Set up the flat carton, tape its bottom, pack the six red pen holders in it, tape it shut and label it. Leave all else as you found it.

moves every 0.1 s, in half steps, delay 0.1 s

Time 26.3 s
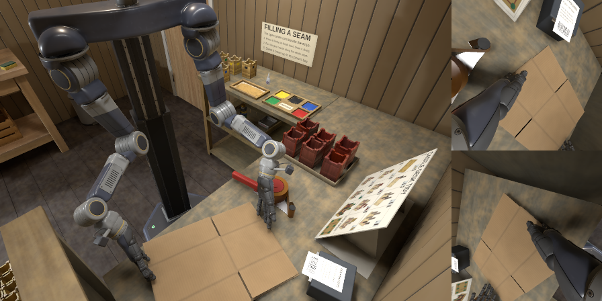C543 R445685345592534519480584449032t555604574i526641600m505662590r482652585l460623585e411652427 L516692376426529439451415518032t555396575i527359600m506340593r484348587l460379587e493654476

R527452510m500486518r499491513 L474518498m497515518r493514517
R530446511m500484519r499490514 L477518499492510523500r493514516
R534444513m499483520r499489514 L477518499492510520500r492514516
R539444517m499482521r498489515 L477518499494510516500m497513514r493515516
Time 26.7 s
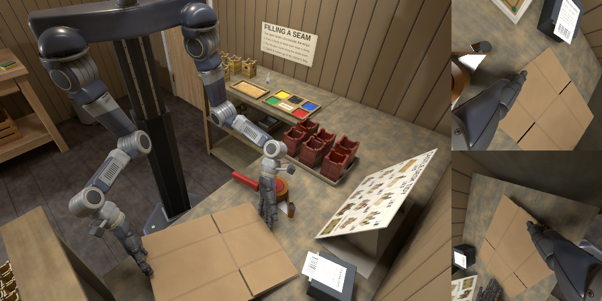C543 R446674345592535518478583449032t555604574i526641600m505660593r483652587l460623585e413651426 L517692377426530440450415518030t555396575i527359600m504344599r483352594l460378587e494654476

R544442518m499480522r498489515 L477516499496508512500r494517516
R552444522m499479522r498488516 L477514499498508511500m498512512r494516514
R557446526m499479523r498487516 L478512500498506511500m499512511r494514512
R559452529m498479521r498484517 L478510500498506511500
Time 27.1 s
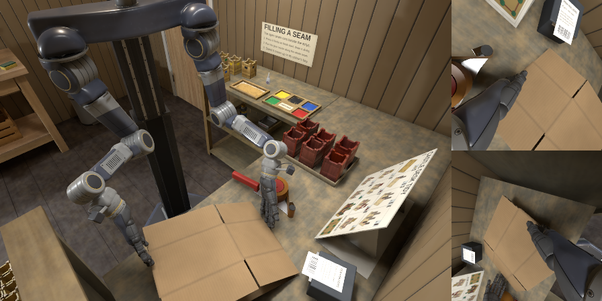C543 R452662348592535519479583449028t555604574i526641600m505652604r482645598l460623585e417649426 L518693377427535442447417517027t555396575i527359600m503350606r481359601l460378587e494654475

R547460526m499483515r499489511 L482506503499504508500r496511509
R539474521m498486511r498491508
R529484517m497491506r498493506 L480504499500502510500m501505505r496509507
R517494510m495495503r499496503 Lm501504504r497508506
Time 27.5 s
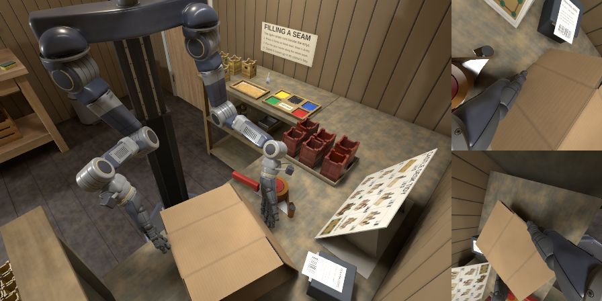C543 R459655351592532520481584449021t555604574i526641600m507639615r481634608l460623585e420648426 L518694378427536442446418517026t555396575i527359600m503353608r481362604l460378587e494655476

Rm495501499r501505496 Lm501503503r498506505
Rm494504497r501509492 Lm501504503
R501504504m494505496r501509492 Lm501503502r499503503
Rm497504497r501507493 L490502500497502507500m501500500r499500500
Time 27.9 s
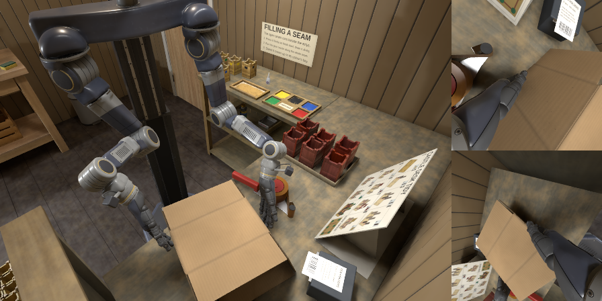C543 R460655352593531521483585450023t555604574i526641600m503643612r482639604l460623585e420648426 L517694377426535443447417517024t555396575i527359600m504355611r480365607l460378587e494655476

Rm499503498r500504495 Lm501497498r499498499
Rm500501500 Lm501496497r500497498
Rm501499501 Lm501496497r500496496
Rm501499501 Lm500497497r500494494
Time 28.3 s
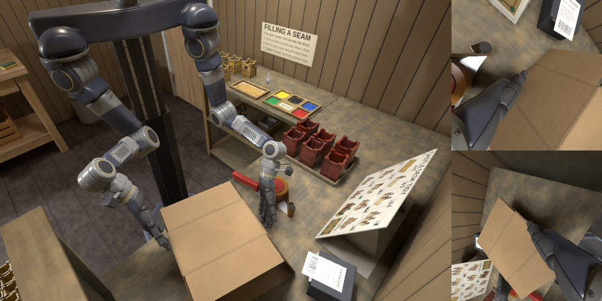C543 R460655352593530521484585451026t555604574i526641600m502649607r482644598l460623585e420648427 L516693377426534443448416517026t556396575i527359600m505352608r481362605l460378587e494654476

R504498502m502499501 Lm500497496r500494494
R513494505m502500500 Lm499496495r500494493l500499498
R525490512m502500499 L498504501498502501500r501492492
R540484519m501501499 L498504501500502500500m499495494r501492491l499498497
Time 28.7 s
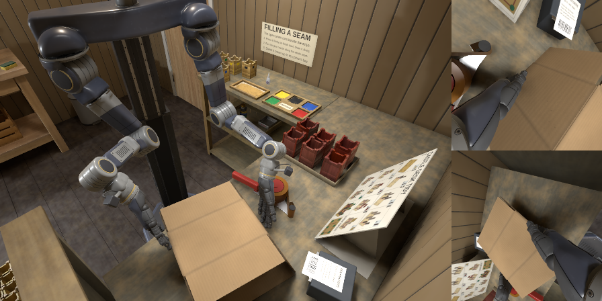C543 R463654353593530521484585451027t555604574i526641600m504652604r482645597l460623585e421647427 L516693377425534443448416517027t556396575i527359600m505350605r482359602l461379587e494654476

R549482524m500501499e517492517 L498504501500500500500m499494493r500494493l499498497
R556484527i500502498 L498504501500500500500r499496494
R552492525i500502497r500500501 L494504502r498496494
R538500520500500500500i501504495 L486502498500500500500m498496495
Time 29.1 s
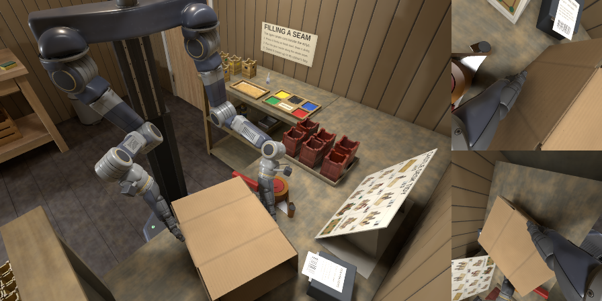C543 R473651358593530521483585451029t555604574i526642599m505654601r482646596l460623585e424646431 L516693377426536443447417517029t556396575i527358600m506347602r484355598l460379588e493655476

R519510509i500502497 L477502492m497497496
R490520497500500500500r501498502 L464500486r498497496l500499498
R469528487500500500500i500502497 L450500481500502503500i500499498r499497495l500499498e500500503
R456532482500500503500i500501499 L441500478i500499498m497501502r500498498l500499497
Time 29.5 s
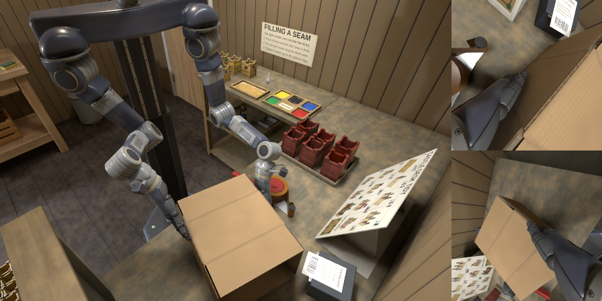C543 R473655357593532521482585450029t555604574i526642599m505654602r483645597l460623585e421647432 L510693374427538443445418516032t556396575i526357598m505343597r482353595l460379587e492655476

R453532482i500501498r500499501 L441496478m497502503r500501500l500498497
R453532482500500500500r499499501 L442494477i501499498m497501502r500500499
R460530484500500500500i500503497r499499501 L449484479i501500498m498503504r500502502l500498496
R470522489i500501497m499498501 L457468484i501500498m501503503l500498496
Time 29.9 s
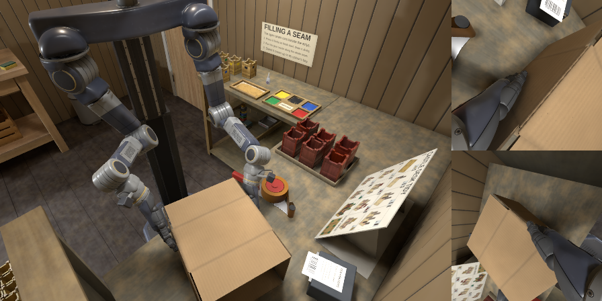C543 R463662353592534520480584449029t555604574i526643598m505654602r483645597l460623585e417649430 L500692369427537443446418516032t556396575i526356597m502344599r482354595l460378586e491655476

R481514494500498500500i500501497r499499501 L465454488i501500498m502501502l500499496
R492508499i501500500 L470436489i501500497m502501501
Rm499499501 L471424491i501501498m502502502l499499496
R502502503i500500501m499500501r499498502 L470416489i501500497m502503503r500502502l500500498
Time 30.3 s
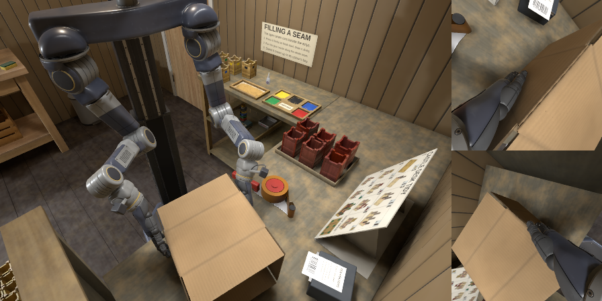C543 R460663352591535521479583449030t555604574i527644596m505653601r483646596l460623585e416650429 L494679367427537443446418516031t556396574i527356594m503344599r482353595l460377583e492655474

Rm499500501 L465414488i501500499r500502503l500500502
L458414485i500498499m502503504r500503503l500501503
Rm499497504r499497503 L454418483i499501504m502503504r500503504l500501503
L450422481i499499500m502504505r500503503e534484462
